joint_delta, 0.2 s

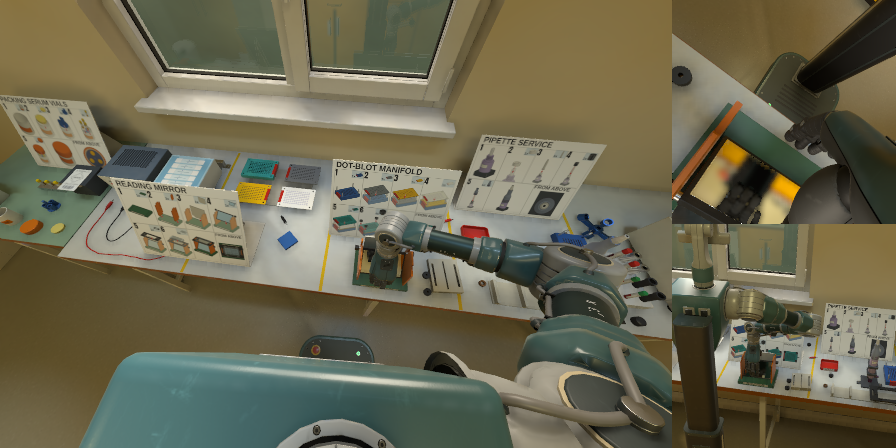R joints 48 44 -88 106 -118 80 68, 379 -143 106, 44 -7 -90, -90 2 -44, 96, tips 15 -12 123, 20 105 124, 4 106 126, -13 107 121, -28 104 103. Torso joints 881. Base. Head 4 60. Camera 119 1 805, 50 4 -87, 7 -100 0

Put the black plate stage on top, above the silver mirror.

R543485532456659594440500t500500500i500500500m500499500r500500500l500501500
